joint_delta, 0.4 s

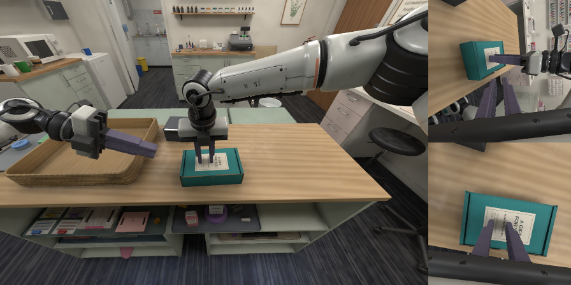R joints 114 2 -114 82 -69 70 -112, 489 30 76, 14 0 -99, 8 -100 1, 27. L joints 75 74 -74 105 -37 62 -160, 438 175 166, 6 -88 -46, 3 -46 89, 14. Torso joints 329. Base. Head 0 41. Camera 155 0 446, 75 0 -66, 0 -100 0

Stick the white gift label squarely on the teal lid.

R563547527539540544487509 L502533508548504490518527 B500500500 E500500
